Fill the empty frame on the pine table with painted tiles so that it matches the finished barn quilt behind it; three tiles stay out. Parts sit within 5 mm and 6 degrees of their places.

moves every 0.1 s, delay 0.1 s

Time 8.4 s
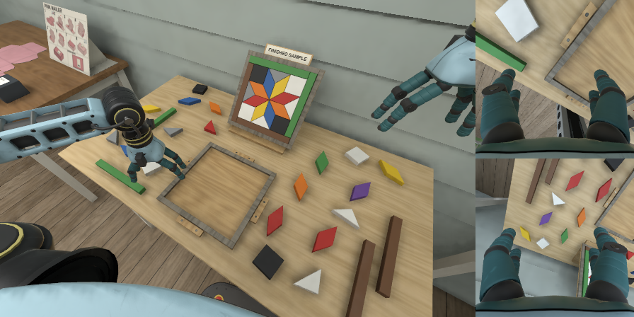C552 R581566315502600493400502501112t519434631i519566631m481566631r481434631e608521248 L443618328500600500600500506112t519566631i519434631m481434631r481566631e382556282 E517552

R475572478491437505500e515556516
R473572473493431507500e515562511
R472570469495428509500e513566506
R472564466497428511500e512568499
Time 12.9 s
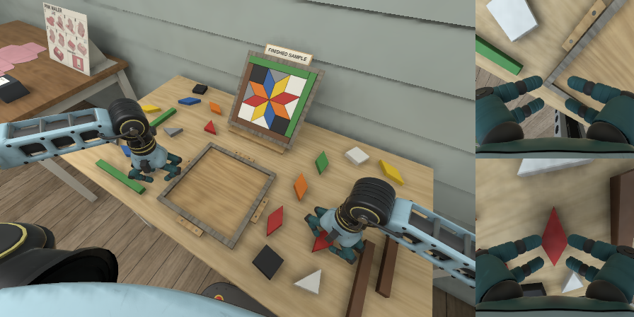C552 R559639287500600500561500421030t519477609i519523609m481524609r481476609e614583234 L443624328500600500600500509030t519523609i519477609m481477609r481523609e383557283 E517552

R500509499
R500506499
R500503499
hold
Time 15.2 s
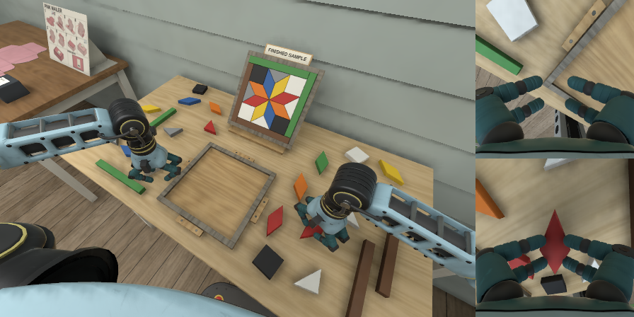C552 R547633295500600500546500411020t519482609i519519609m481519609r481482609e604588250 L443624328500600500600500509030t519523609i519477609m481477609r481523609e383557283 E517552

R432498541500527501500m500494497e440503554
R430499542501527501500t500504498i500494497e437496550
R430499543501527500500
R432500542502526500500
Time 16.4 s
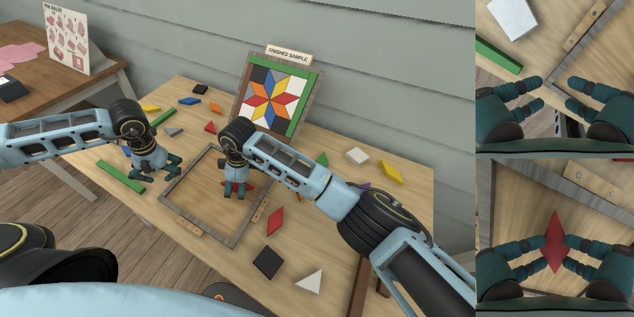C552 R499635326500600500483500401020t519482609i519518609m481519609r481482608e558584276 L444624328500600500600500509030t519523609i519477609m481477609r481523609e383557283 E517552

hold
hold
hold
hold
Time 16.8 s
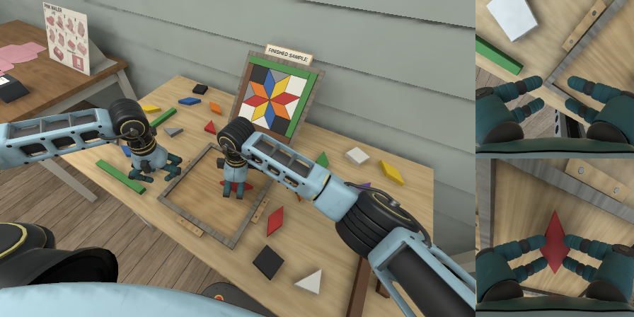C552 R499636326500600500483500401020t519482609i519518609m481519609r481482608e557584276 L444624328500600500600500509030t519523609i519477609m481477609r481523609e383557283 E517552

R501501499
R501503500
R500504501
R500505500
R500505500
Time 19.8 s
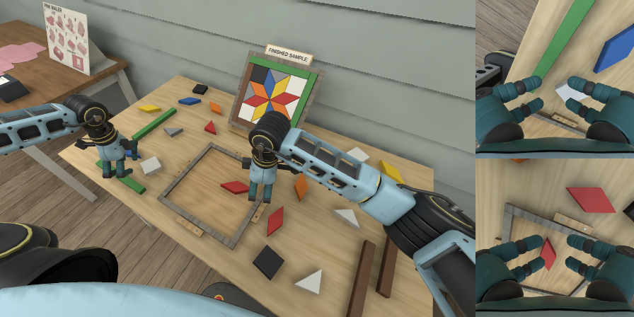C552 R521625316500600502483502401028t519478609i519523609m481523609r481478609e586582270 L410629341500600499483501599031t519523609i519476609m481476609r481524609e380550275 E517552

R574500464 L460504514501445501500
R574500464 L464503513501450501500
R574500464 L470502510501457501500
R574500464 L479501507501468501500
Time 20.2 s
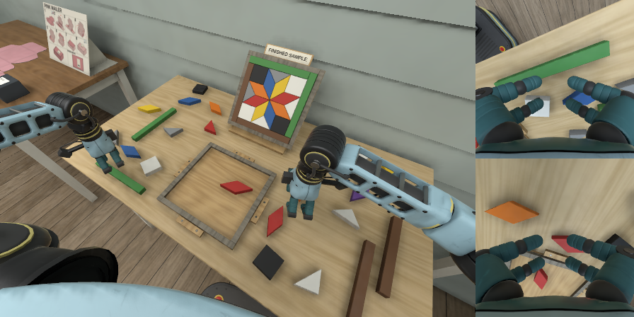C552 R544625305500600502483502401028t519478609i519523609m481523609r481478609e606581254 L398631346501600500430501572031t519523609i519476609m481476609r481524609e380551276 E517552

R573500464 L486500504500479501500
R574500464 L492500502500488500500
R574500464
R575500464
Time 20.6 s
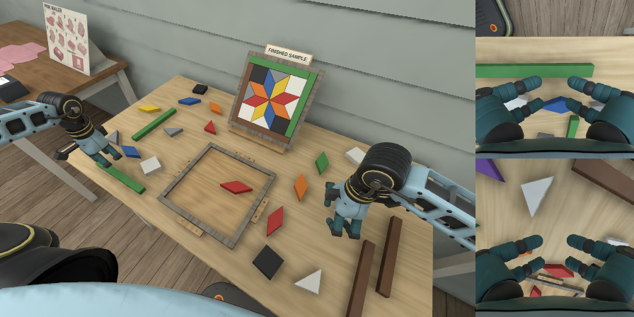C552 R567625294500600501483501401028t519478609i519523609m481523609r481478609e619574233 L393631348500600499415501553031t519523609i519476609m481476609r481524609e380552277 E517552

R575499464499500500500
R570498466
R561497470
R545498478 L500500500
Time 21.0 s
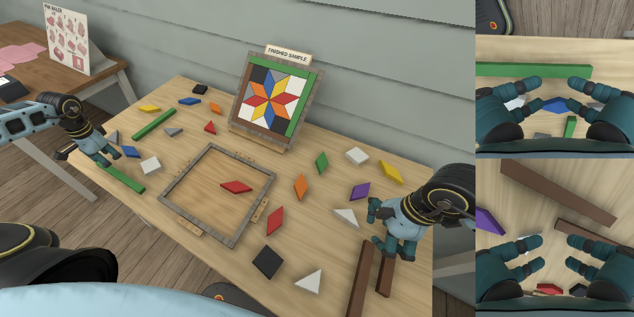C552 R590625283499600501483500401028t519478609i519523609m481523609r481478609e624562212 L393631348501600500415501552031t519523609i519476609m481476609r481524609e380552277 E517552

R530499485 L500500500
R517500491
R509500495
hold
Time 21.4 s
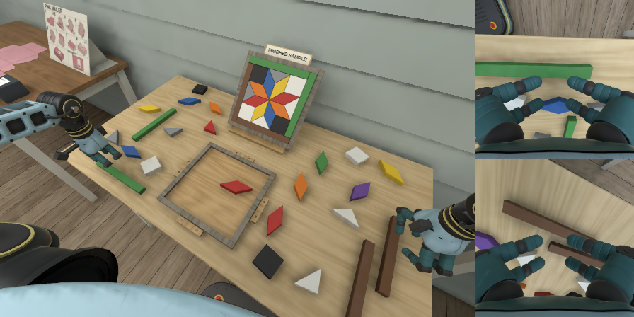C552 R600625278500600500483500401028t519478609i519523609m481523609r481478609e624557206 L393631349500600500415501552031t519523609i519476609m481476609r481524609e380552277 E517552

R502501498
hold
hold
R500500499
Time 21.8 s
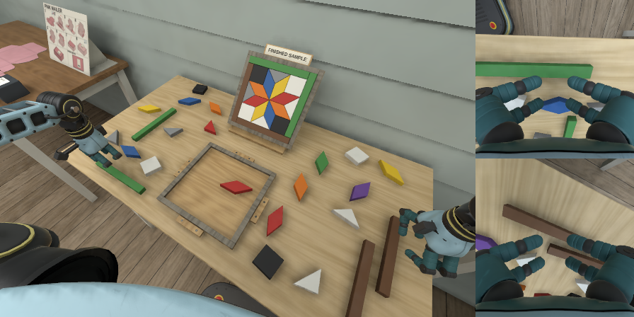C552 R601625278500600500483500401028t519478609i519523609m481523609r481478609e624557206 L393631349500600500415501552031t519523609i519476609m481476609r481524609e380552277 E517552

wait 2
B500502498
B499507492
B497515483
B496524473
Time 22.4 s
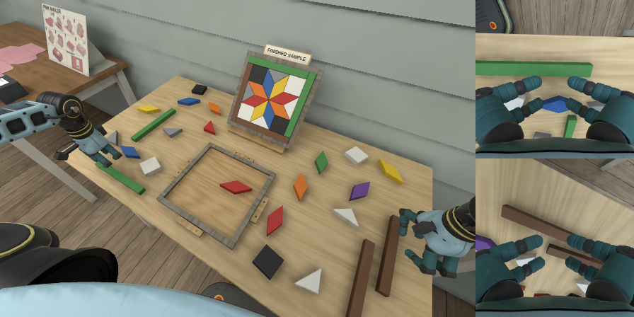C552 R600625278500600500483500401028t519478609i519523609m481523609r481478609e622557205 L392631349500600500415500552031t519523609i519476609m481476609r481524609e378552278 E517552

B495532464
B494539456
B494545448
B494551441
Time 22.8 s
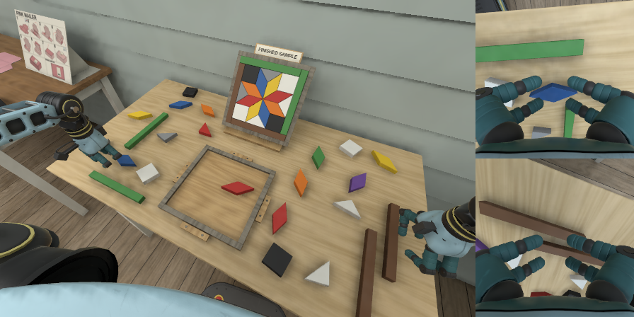C552 R601625278500600500483500401028t519478609i519523609m481523609r481478609e621557204 L392631349500600500415500552031t519523609i519476609m481476609r481524609e378552280 E517552

B493557436
B492562431
B492565426
B492567423
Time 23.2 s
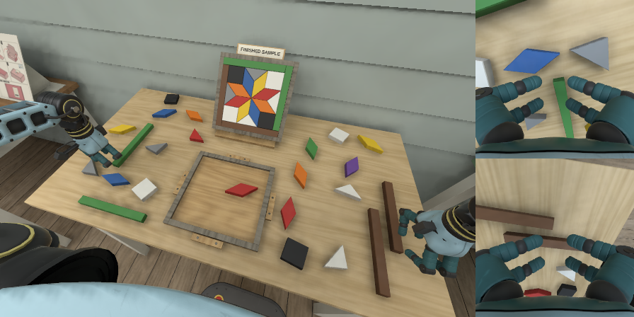C552 R601625278500600500483500401028t519478609i519523609m481523609r481478609e620557203 L392631349500600500415500552031t519523609i519476609m481476609r481524609e378552281 E517552

B492569422
B493569421
B493569422
B492567424
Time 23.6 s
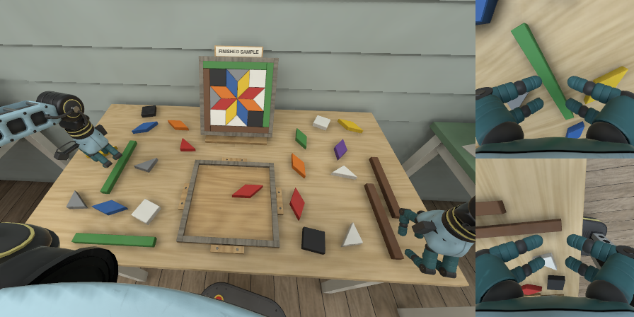C552 R601625278500600500483500401028t519478609i519523609m481523609r481478609e620558203 L393631349500600500415501552031t519523609i519476609m481476609r481524609e378552281 E517552

B492565427
B493561430
B493557435
B493551442
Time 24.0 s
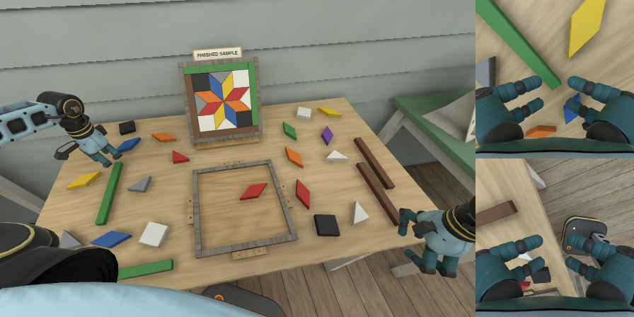C552 R601625278500600500483500401028t519478609i519523609m481523609r481478609e621557204 L393632349501600500415501552031t519523609i519476609m481476609r481524609e379552281 E517552

B494545449
B495538456
B496531464
B496524473
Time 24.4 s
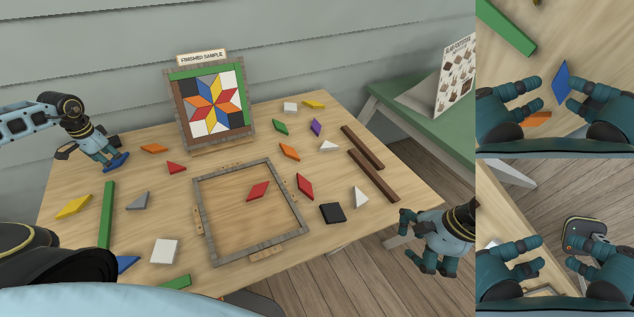C552 R601625278500600500483500401028t519478609i519523609m481523609r481478609e623557205 L393632349501600499415501552031t519523609i519476609m481476609r481524609e380552279 E517552

B497516483
B499507492
hold
hold
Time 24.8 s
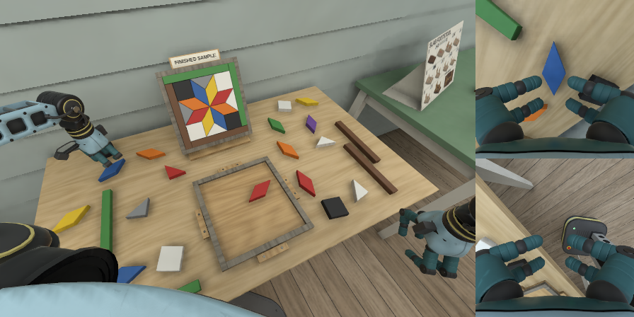C552 R601625278500600500483500401028t519478609i519523609m481523609r481478609e625557206 L393632349501600500415501552031t519523609i519476609m481476609r481524609e381552277 E517552

hold
hold
hold
hold
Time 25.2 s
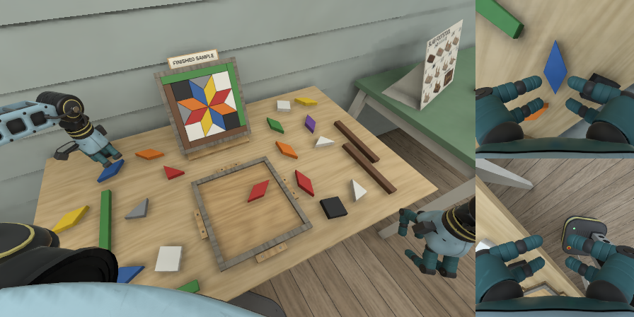C552 R601625278500600500483500401028t519478609i519523609m481523609r481478609e624557206 L393631348500600500415501552031t519523609i519476609m481476609r481524609e380552277 E517552

hold
hold
E495501
E476504
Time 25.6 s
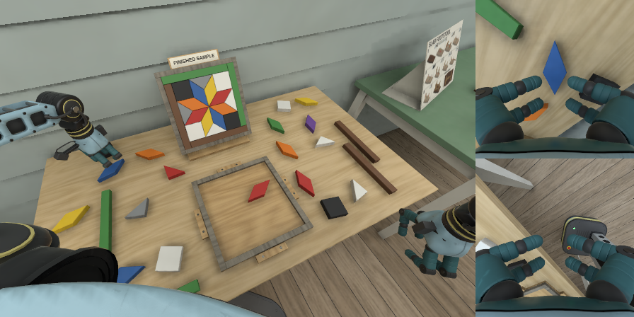C552 R601625278500600500483500401028t519478609i519523609m481523609r481478609e624557206 L392631348500600500415501552031t519523609i519476609m481476609r481524609e380552277 E517552

E451509
E434512
E438511
hold
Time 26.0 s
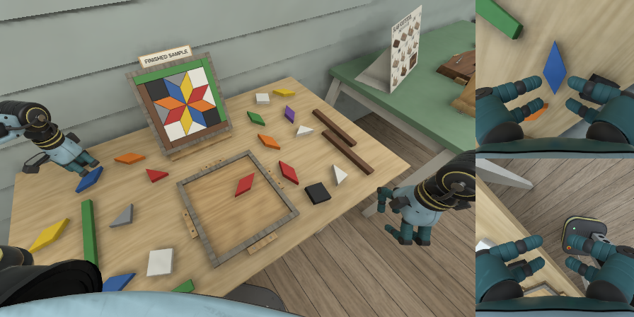C554 R590624297500600500502500400028t519478609i519523609m481523609r481478609e626557231 L372631326500600500406501535031t519523609i519476609m481476609r481524609e373551254 E506554

hold
hold
hold
hold
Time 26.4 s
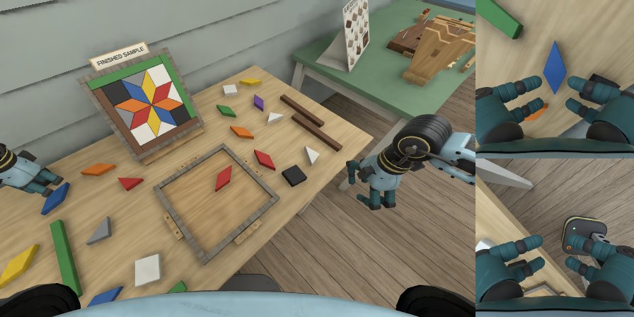C555 R582624306500600500513500401028t519478609i519523609m481523609r481478609e625556244 L363630313500600500403501525031t519523609i519476609m481476609r481524609e371551241 E500555

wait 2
L500501498
L500503496
L499508494
L499512493500499501500
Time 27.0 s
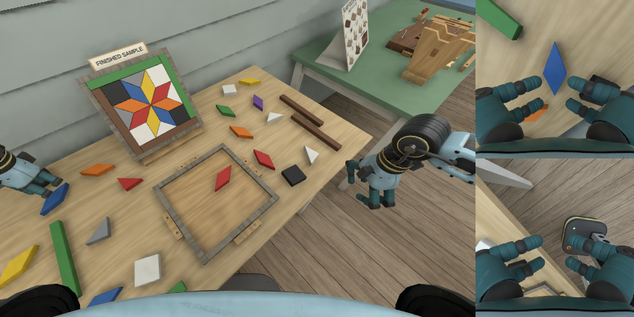C555 R582624306500600500513500401028t519478609i519523609m481523609r481478609e625556244 L362631312500600500403501525031t519523609i519476609m481476609r481524609e371551241 E500555

L499518493
L500521494
L500519496
L500513498501500500500
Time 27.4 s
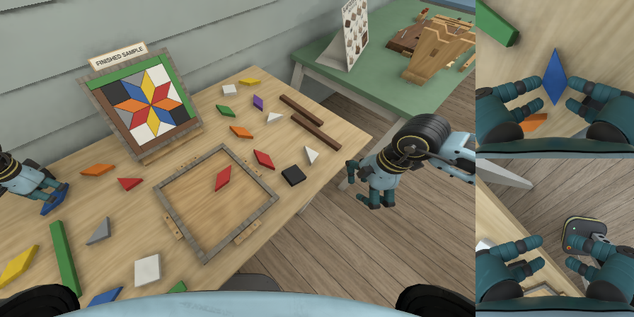C555 R582624306500600500513500401028t519478609i519523609m481523609r481478609e625556244 L362638311500600500403500524031t519523609i519476609m481476609r481524609e371552241 E500555

L500509499
L500507499
L501506499
hold
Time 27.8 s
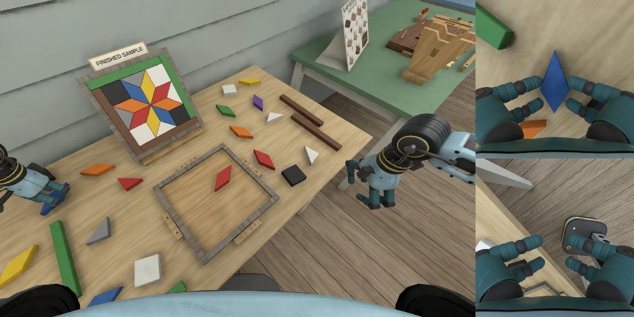C555 R582624306500600500513500401028t519478609i519523609m481523609r481478609e625556244 L362641311500600500403500524031t519523609i519476609m481476609r481524609e371553242 E500555

hold
L500500499
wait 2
R495503502500498500500t500490507i500510507m500510507r500490507 Lt500495500i500505500m500505500r500495500
R488507506500496500500t500482516i500518516m500518516r500482516
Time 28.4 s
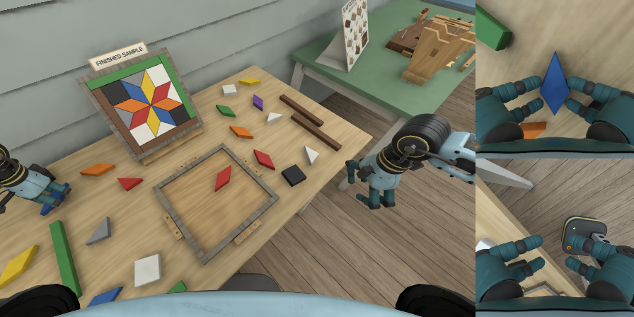C555 R582624306500600500513500401029t519478609i519523609m481523609r481478609e625557245 L362641311500600500403500524030t519523609i519476609m481476609r481524609e371553242 E500555

R477511513500494500500m500516514 Lt500495500i500505500m500505500r500495500
R468512519500491500500t500491508 Lt500495500i500505500m500505500r500495500
R457512526500488500500r500496503 L500500499t500499500i500501500m500501500r500499500
R449512530501485500500 L500500499t500499498i500503498m500503498r500498498
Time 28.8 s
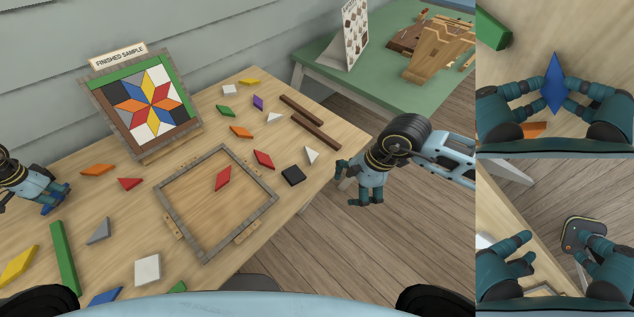C555 R575627311500600500520500402064t519460624i519540624m481540624r481460624e622565254 L362641311500600500403500524020t519518610i519481610m481481610r481518610e371553242 E500555

R443512533501484500500 L500499499t500498498i500504497m500504497r500496497
R442511534501484500500 L500497499
R447510531501485500500 L500493499t500497498m500504497
R454508526501487500500 L502489499i500505497m500505497r500495497
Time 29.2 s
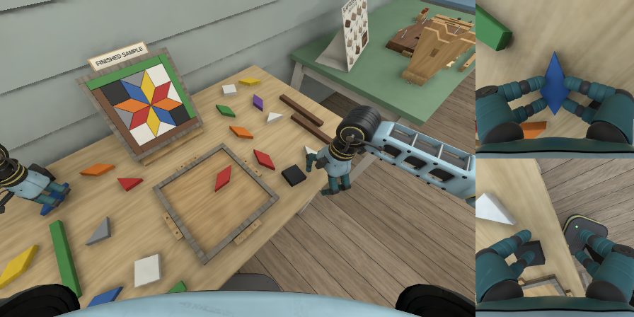C555 R558631322500600499536499407065t519460625i519541625m481540624r481459624e611575270 L362641311500600500403500524020t519518609i519482609m481481609r481519609e371552241 E500555

R467506518501490500500 L509485500500504500500t500496498r500494497
R478504512 L519481501499509500500i500506496m500506496r500494496
R489502506 L534479502499516500500
R495501503501498501500 L549479504500523500500
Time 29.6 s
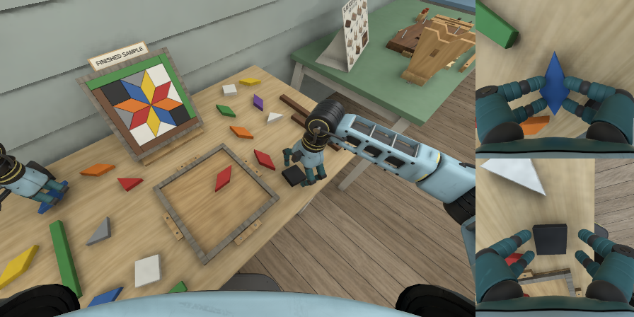C555 R547633328501600499546499411065t519460625i519541625m481540624r481459625e604578277 L365636311500600500404500529020t519518609i519482609m481481609r481519609e371551240 E500555

L566485506500531499500
L577492507500537499500
L585497508500540499500
L587499508500541499500
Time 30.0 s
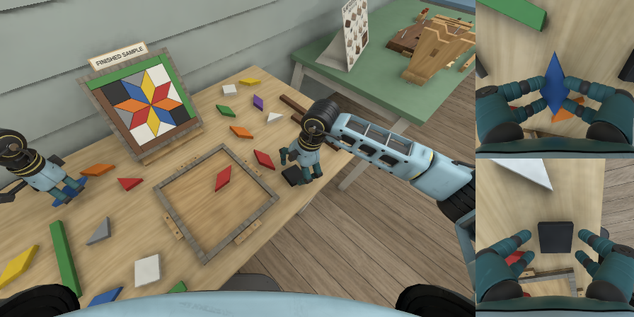C555 R546634329500600500547500412065t519460625i519541625m481540624r481459625e603579278 L385632313500600500420500560020t519518609i519482609m481482609r481519609e371553243 E500555

R501500499 L589499508500542499500
L589499508500542500500
L589499508500542500500e517537545
L589498508500542499500e523536550
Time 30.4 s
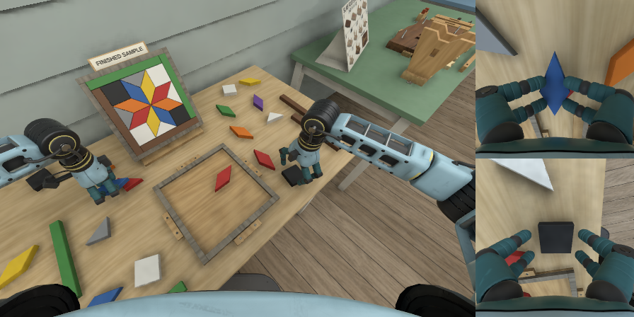C555 R546634329500600500547500412065t519460625i519541625m481540624r481459625e603579278 L414632315500600500455500589020t519518609i519482609m481482609r481519609e375563254 E500555

L588498508500542499500
L587499508500542499500
L586500508501541500500
L583500507501540500500
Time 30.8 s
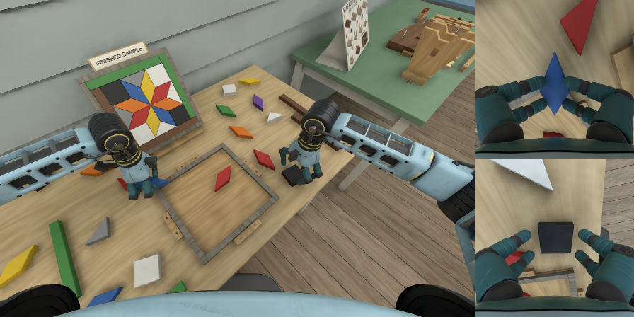C555 R546634329500600500547500412065t519460625i519541625m481540624r481459625e603579277 L442632318500600499501501600020t519518609i519482609m481482609r481518609e385574271 E500555

L574500506501535500500
L563500505500530499500
L545500503500521499500
L529500501501514499500
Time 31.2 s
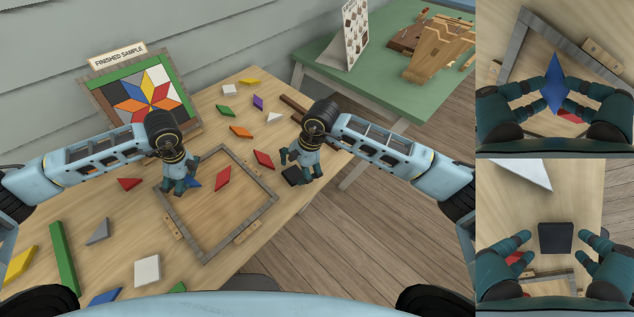C555 R546634329500600500547500412065t519460625i519541625m481540624r481459625e603579277 L465632320499600499538501592019t519518609i519482609m481482609r481518609e400580283 E500555

L515500500
L507500499501504499500
hold
L501500500
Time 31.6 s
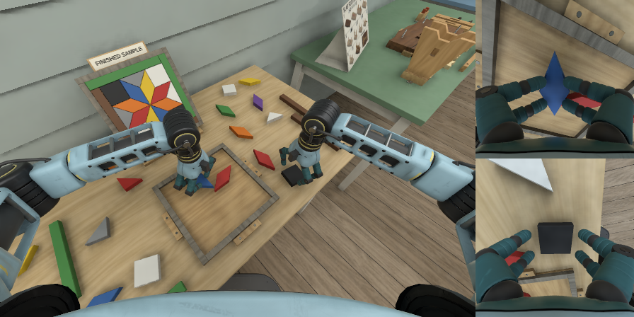C555 R546634329500600500547500412065t519460625i519541625m481540624r481459625e603579277 L471632320500600500547500588019t519518609i519482609m481482609r481518608e402580285 E500555

hold
L500500499
hold
hold
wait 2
